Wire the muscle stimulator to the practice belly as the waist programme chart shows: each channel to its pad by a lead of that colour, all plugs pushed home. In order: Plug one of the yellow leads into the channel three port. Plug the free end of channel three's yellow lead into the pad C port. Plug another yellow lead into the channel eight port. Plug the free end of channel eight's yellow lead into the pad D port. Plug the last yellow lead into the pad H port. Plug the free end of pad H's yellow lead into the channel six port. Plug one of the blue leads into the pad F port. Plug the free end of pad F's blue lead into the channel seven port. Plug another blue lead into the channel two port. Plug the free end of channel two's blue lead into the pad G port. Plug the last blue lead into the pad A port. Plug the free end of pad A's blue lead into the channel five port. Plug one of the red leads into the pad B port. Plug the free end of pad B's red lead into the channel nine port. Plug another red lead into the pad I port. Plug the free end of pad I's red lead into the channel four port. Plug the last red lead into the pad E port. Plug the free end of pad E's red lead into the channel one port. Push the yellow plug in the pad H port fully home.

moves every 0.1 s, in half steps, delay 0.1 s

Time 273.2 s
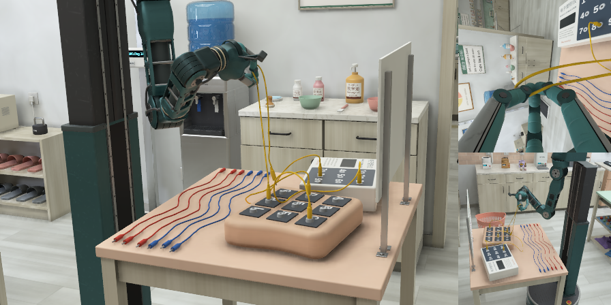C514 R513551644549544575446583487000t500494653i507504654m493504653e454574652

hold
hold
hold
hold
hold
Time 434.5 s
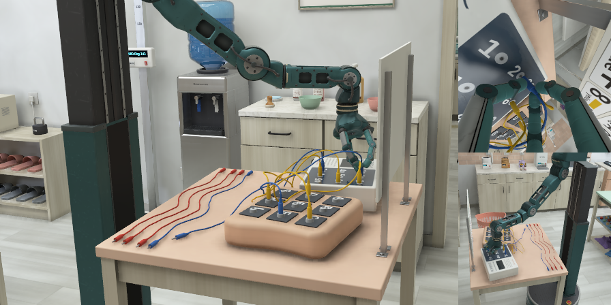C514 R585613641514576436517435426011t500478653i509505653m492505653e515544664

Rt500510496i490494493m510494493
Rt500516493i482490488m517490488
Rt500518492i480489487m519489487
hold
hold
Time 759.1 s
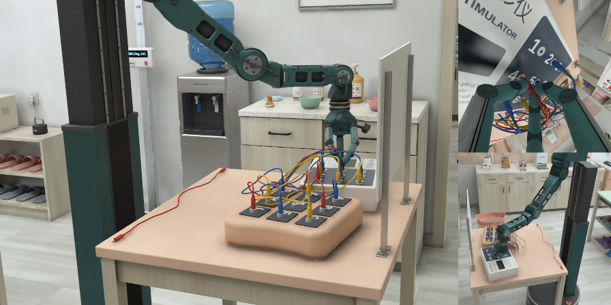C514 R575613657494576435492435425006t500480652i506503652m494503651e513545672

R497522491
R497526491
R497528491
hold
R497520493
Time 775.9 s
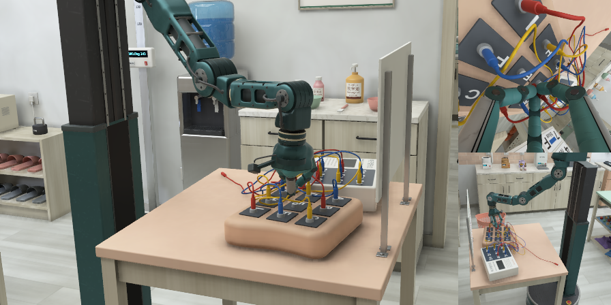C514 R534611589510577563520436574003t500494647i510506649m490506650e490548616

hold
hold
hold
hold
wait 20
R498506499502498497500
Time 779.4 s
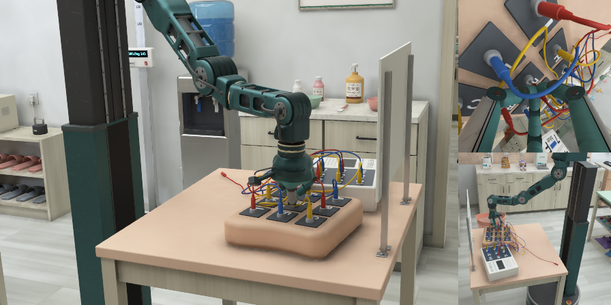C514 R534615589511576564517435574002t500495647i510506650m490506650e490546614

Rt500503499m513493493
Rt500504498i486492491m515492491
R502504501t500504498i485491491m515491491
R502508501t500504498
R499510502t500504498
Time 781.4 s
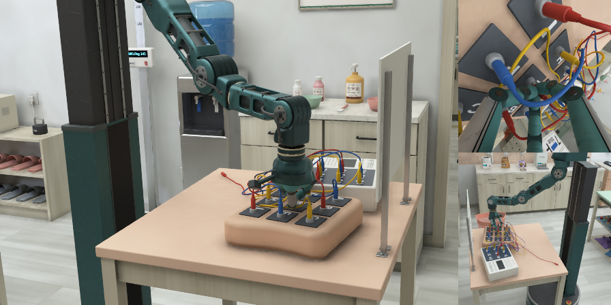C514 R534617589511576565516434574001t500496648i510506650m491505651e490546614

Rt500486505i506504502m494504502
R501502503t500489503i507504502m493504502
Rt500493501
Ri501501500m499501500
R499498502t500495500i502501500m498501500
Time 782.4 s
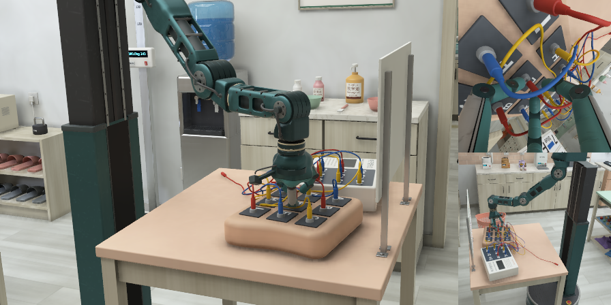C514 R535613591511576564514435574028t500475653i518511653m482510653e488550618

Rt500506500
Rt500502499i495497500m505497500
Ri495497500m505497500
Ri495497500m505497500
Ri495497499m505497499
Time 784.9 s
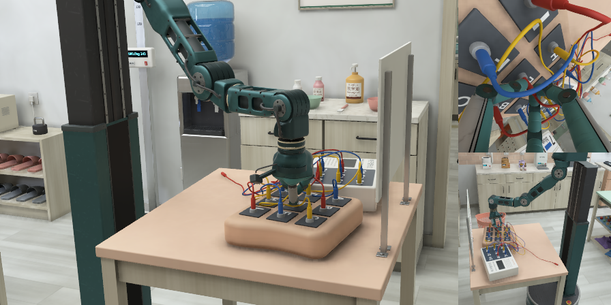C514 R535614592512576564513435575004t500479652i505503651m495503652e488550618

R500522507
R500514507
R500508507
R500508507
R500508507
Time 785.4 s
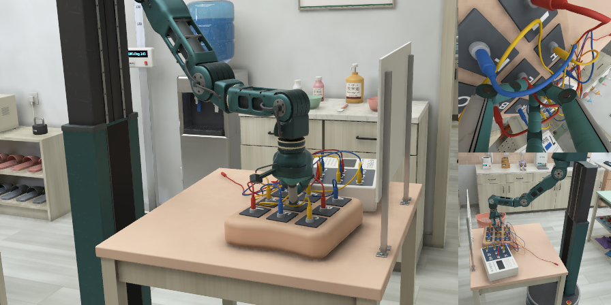C514 R535614592511576564513435575004t500479652i505503651m496503652e488551618

hold
hold
Rt500516494i485492490m515491489
Rt500510496i495497495m505497494
Rt500505499i507504500m493504499
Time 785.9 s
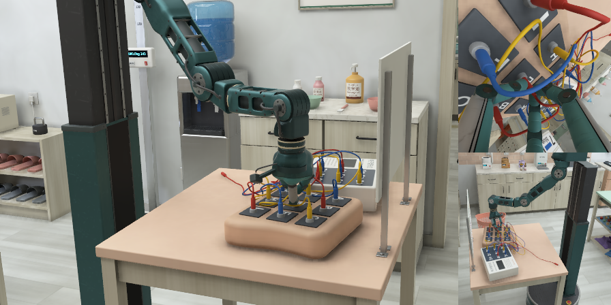C514 R535614592511576564513435575005t500479652i505503652m495503652e488550618

Rt500503500i511506501m489507501
Ri512507501m488507501
hold
R499492502i503502501m497502501
R496472488
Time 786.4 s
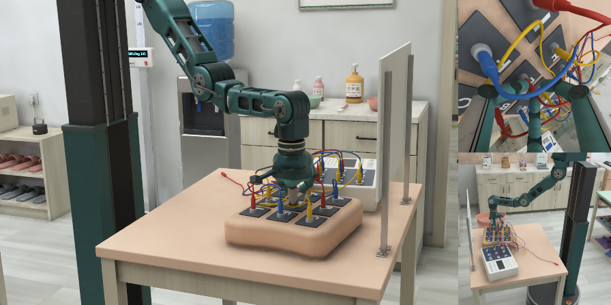C514 R535614592511576564513435575023t500480653i517510652m483510652e488550618

R496460478501506498500t500502500
R495460475501518496500
R497466498505534493500
R502464528510550485500
R514458564516558480500t500499500
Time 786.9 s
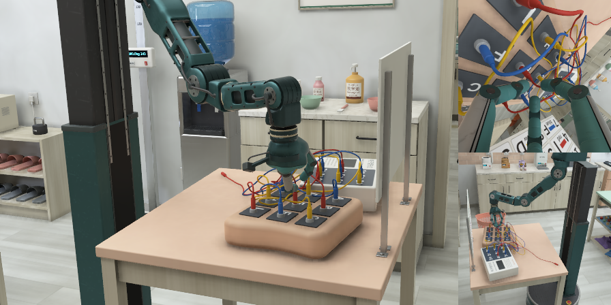C514 R535604590530573562526431568021t500482653i517510653m483510653e482555620

R520454594522560476500
R521454617523560477500
R517456626525558478500
R512462630530558484500
R502472633536556491500
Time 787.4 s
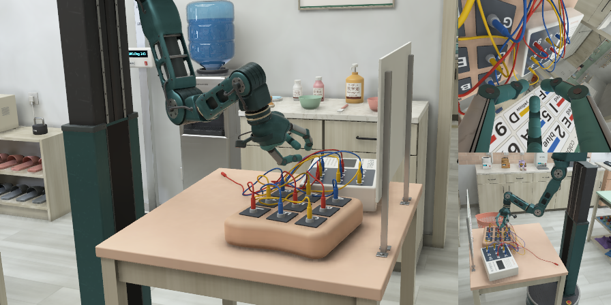C514 R541592619572552545540415534022t500481653i517510653m483510653e466571645

R492486634542554500500
R482504631548550509500
R473524627551546521500
R464542619553540529500
R456554608551534538500
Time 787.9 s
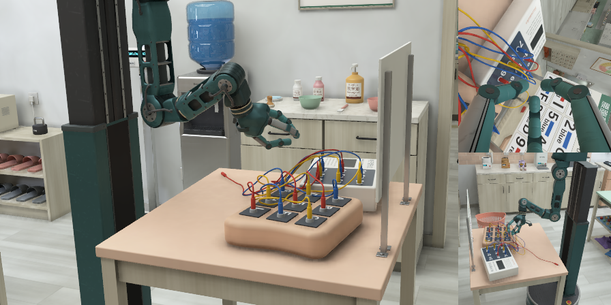C514 R536594652583548528555419478022t500481653i517510653m483510653e446574666

R452564601551530545500
R448566596548528550500
R444566590546524554500
R442560584544522555500
R442554579543522557500
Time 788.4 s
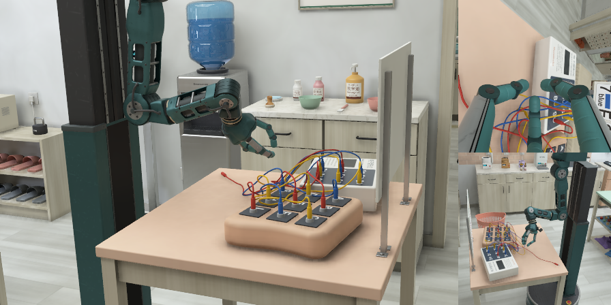C514 R521611676564569533569467436022t500481653i517510653m483510653e436573669

R442548577541522560500
R442542569540520562500
R444534566538518561500
R448530561537514562500
R450526555536512564500
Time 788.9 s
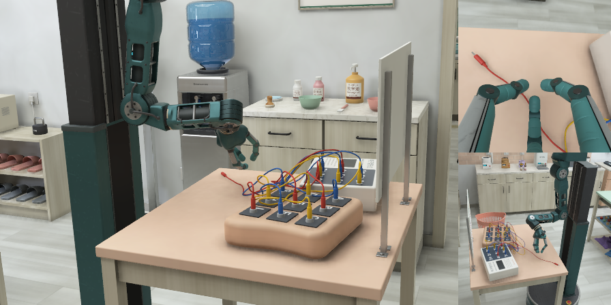C514 R504622696524581554555534424022t500481653i517510653m483510653e435573667

R451524549535510566500
R459524542532508563500
R469522534529506559500
R480520525523504550500
R490516518519504540500
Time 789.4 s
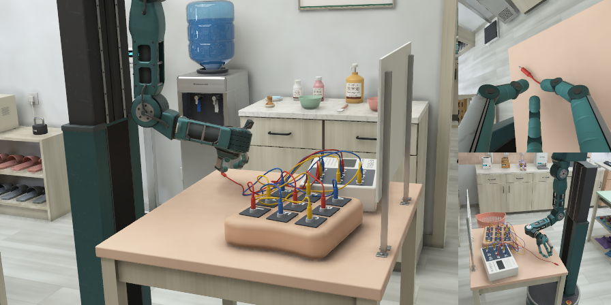C514 R494627706490569571523571434022t500481653i517510653m483510653e444574664

R496512509511504527500
R499506504504502512500
hold
hold
hold
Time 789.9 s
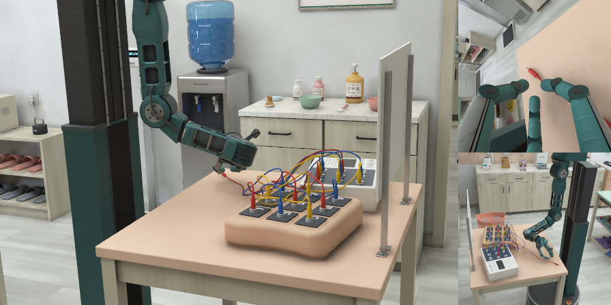C514 R494628707483564575513577437022t500481653i517510653m483510653e448574664

R493506527500494500500
R487512557500486500500
R486522566500484500500
R488528555501488498500
R494528533501492498500
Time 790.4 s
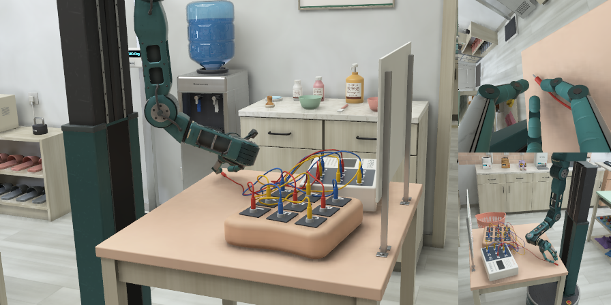C514 R491633719476564573519577439022t500481653i517510653m483510653e452574664

R499520512
R500516500
R498512499
R500510500
R500512500
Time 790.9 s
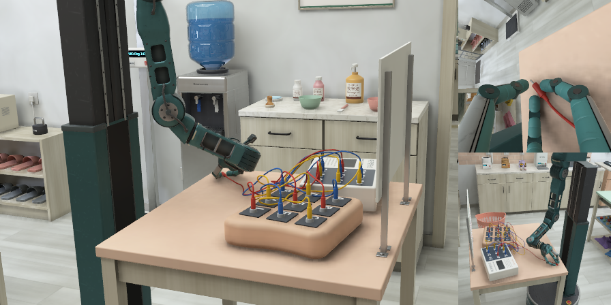C514 R491636720475564573521577440020t500481653i516509652m485509652e455574664

R500512500
Rt500501499i501500500m499501500
R499512502t500504499i497498499m503498499
Rt500507497i493496497m507496497
R497512501t500509496i491495496m509495496
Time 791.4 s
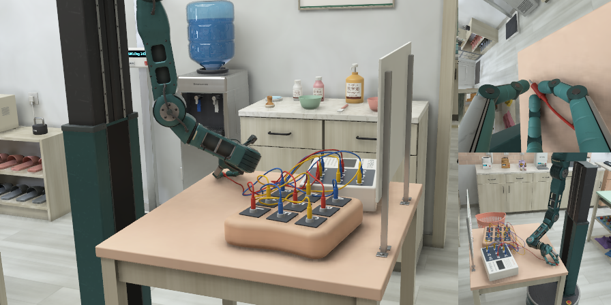C514 R491637720475564573521577440011t500484651i512507650m489507650e456574664

R497512501499500502500t500504498i496497498m504498498
Rt500503499i494496497m506496497
R497512501t500499501i496498499m503498499
Rt500501499i494496497m506496497
R497514501t500502499i493496497m507496497
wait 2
R496506502
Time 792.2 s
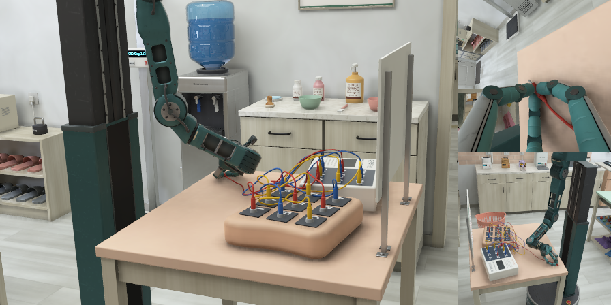C514 R491637720475563573521577440005t500491648i511506650m490506650e457574664

R496496502i493496496
R497488501
R499478502m507496496
R498468499
R498466499
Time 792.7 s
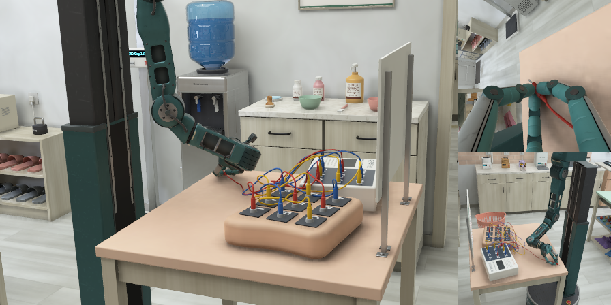C514 R491633720475564573520577439006t500491648i511506650m489506650e453574664

R498478499
hold
R502498501
hold
hold
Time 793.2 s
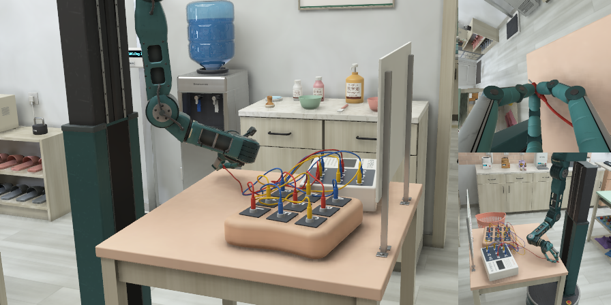C514 R491630720475564573520577439006t500491648i511506650m489506650e451574664

hold
hold
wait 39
R516492494492494494500t500498501i495497497m505497497
R538484487484488489500t500502499i490494494m510494494
R573478480475488483500i489494494m511494494
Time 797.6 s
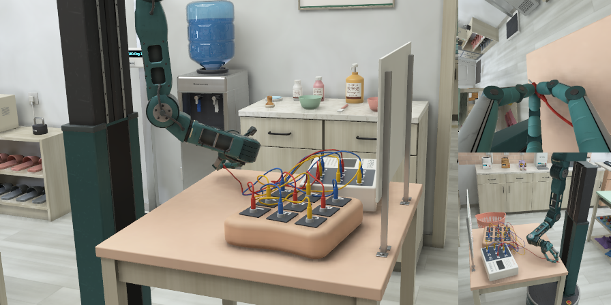C514 R493629719475567569524574437006t500491649i511506650m489506650e453574664

R599478474469490481500t500503498m511494493
R618478470466492479500t500502499
R624476469464496478500
R625470467464498478500
R622464465464498478500
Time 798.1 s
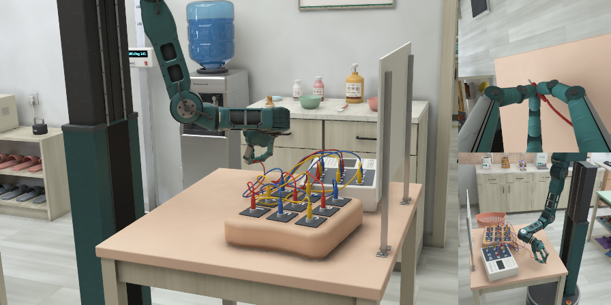C514 R521624711485588545540547422003t500494647i511506650m490506650e474571666

R618458460464498478500
R613452457464498478500
R609448452463498479500
R605446446462498478500
R604444441460500477500
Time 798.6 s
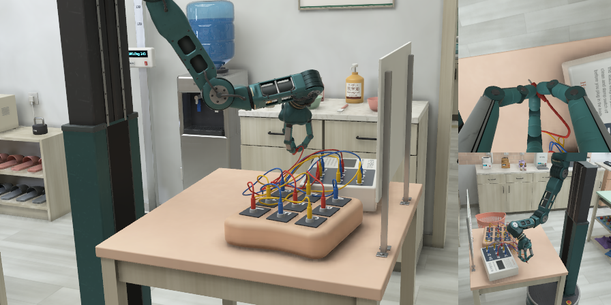C514 R552612699502599514548511413003t500494647i511506650m490506650e495561669

R599446438460500477500
R597450431460500477500
R591458422458498476500
R578470405457496478500
R563484395459492481500
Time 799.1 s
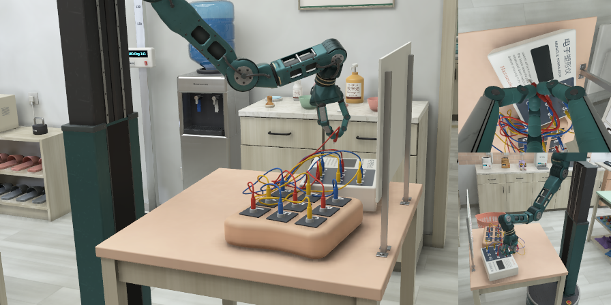C514 R578599679523595478547470417003t500494647i511506650m490506650e509550670

R540506394460490484500
R521526403460490487500
R506544439468492490500
R499550477479494492500t500502500i487493493m512493494
R497552498
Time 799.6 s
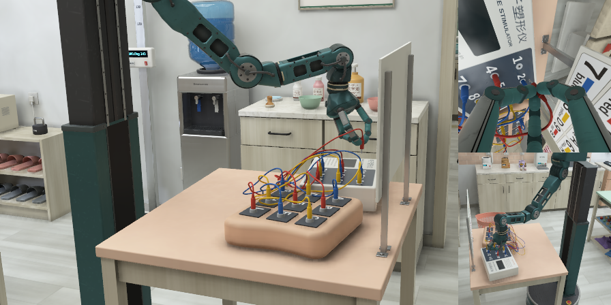C514 R587603656536580452547440435003t500494647i511506650m490506650e508551668

R497548501497500498500
R500530500t500502499i487492493m513492493
hold
Rt500503499i486492492
Rm514492492
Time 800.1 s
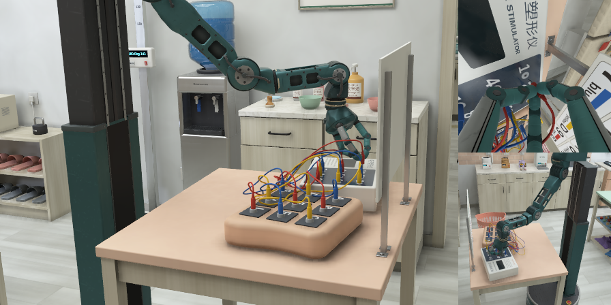C514 R587611656538578450546437437002t500495647i510506651m490506651e507552668

hold
hold
Ri485492492
hold
Rt500503499
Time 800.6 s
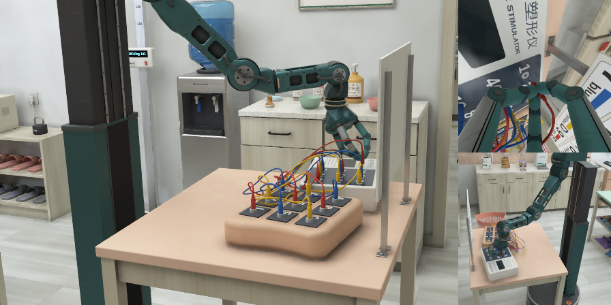C514 R586611656538578450546437437002t500496648i510506651m490506651e507552668

Rm515492491
Ri485491491
Rt500503498
Rm515491491
hold
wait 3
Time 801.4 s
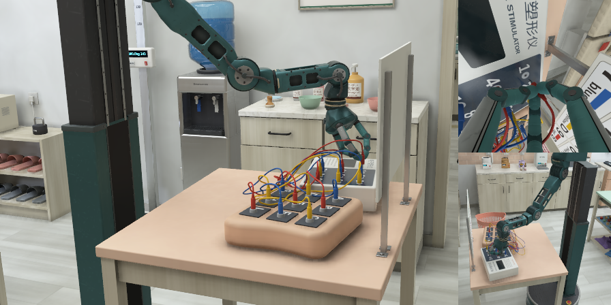C514 R586611656538578450546437437001t500496648i510506651m490506651e507552668

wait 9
R498504499499498502500
R497510501496496502500
R499510502
R500510500499498502500
R500508500
R500508500
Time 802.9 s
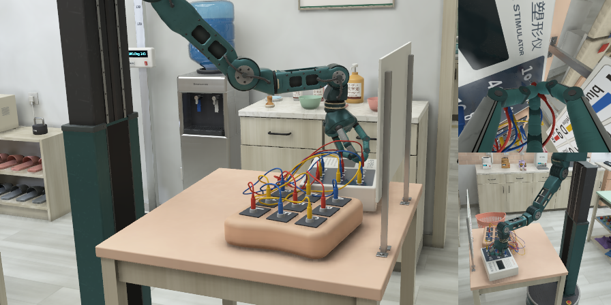C514 R586613656537578449549437439001t500496648i510506651m490506651e508552669

R500506500
R500506500t500498502i492495496m508495496
Rt500494503i497498499m503498499
Rt500494503
hold
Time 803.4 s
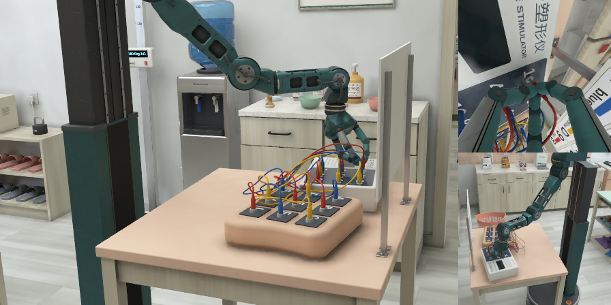C514 R586615656538578449549437439003t500493650i510506652m491505651e508551669

Rt500501500i495497497m505497497
Rt500506497i489494494m511494494
Rt500509495i485491491m515492491
hold
Rt500504498i487493492m512493493
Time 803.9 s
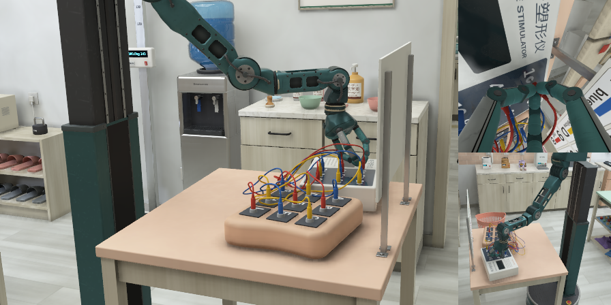C514 R586615656538578450549437439001t500495649i510506652m491505651e508551669

Rt500496502i496497497m504498498
Rt500495503i497498499m502499499
hold
Rt500502499i492496496m507496496
Rt500508496i487492492m513492492
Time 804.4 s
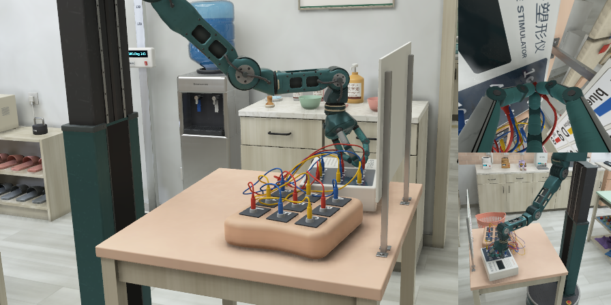C514 R586615656538578450549437439004t500491651i510506652m491505652e508551669

Rt500509495i485491490m515491491
hold
Rt500499500i491495495m508495496
Rt500495502i497499498m502499498
R500500500
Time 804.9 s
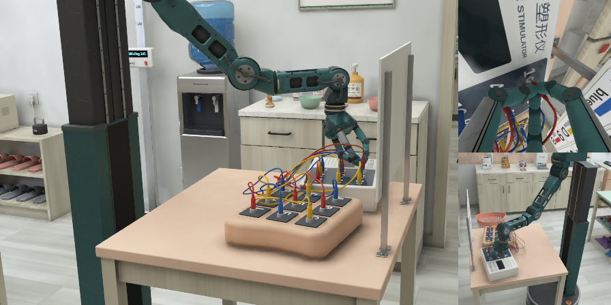C514 R586615656538578449549437439002t500494649i510505652m491505652e508551669

Rt500498501i496497497m504498498
Rt500505498i489494494m510494495
Rt500509495i485491490m515491491
hold
Rt500503498i488493492m512493492
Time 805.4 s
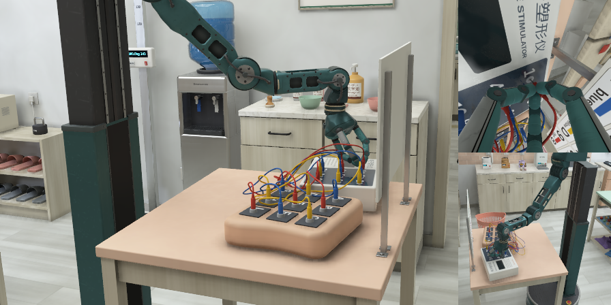C514 R586615656537578450549437439001t500495649i510505652m491505652e508551669

Rt500496502i496498498m504498498
Rt500495503i497499499m502499499
hold
Rt500501499i492496496m507496496
Rt500507496i487492492m513492492
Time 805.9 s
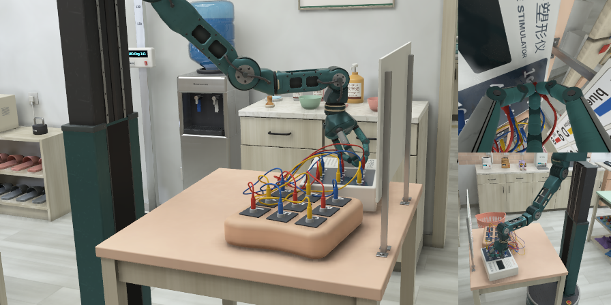C514 R586615656538578450549437439004t500491651i510506652m491505652e508551669

Rt500509495i485491490m515492491
hold
R500494500t500502499i488493493m511493493
R500486500t500495502i496498498m503498498
R499476504501502503500t500495503i497498499m502499499
